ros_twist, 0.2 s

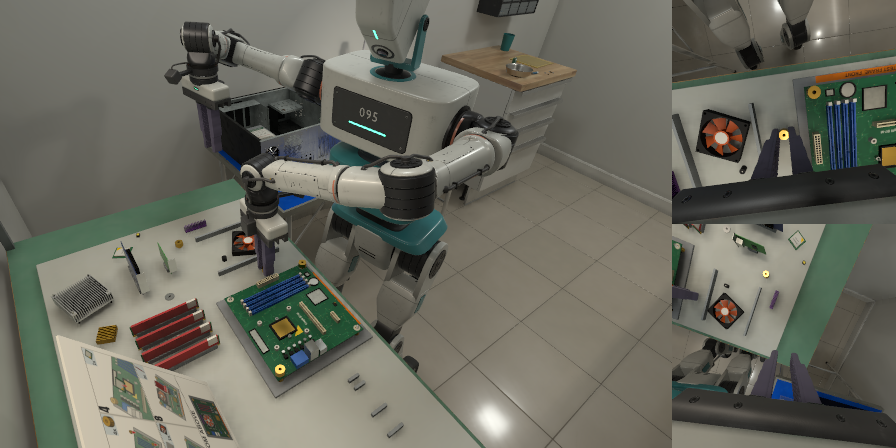R 298 -367 199, 1 0 -100, -3 -100 0, 23. L 403 -70 32, 0 0 -100, 25 97 0, 17. Base. Camera 844 436 703, -63 -45 -63, -62 78 7

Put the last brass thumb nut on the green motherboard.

right_twist: {linear: {x: 0.057, y: 0.019, z: -0.020}, angular: {x: 0.00, y: 0.00, z: 0.57}}
right_gripper: {position: 0.028}
left_twist: {linear: {x: 0.000, y: 0.000, z: 0.028}, angular: {x: 0.00, y: 0.00, z: 0.00}}
left_gripper: {position: 0.000}
cmd_vel: {linear: {x: 0.000, y: 0.000}, angular: {z: 0.00}}
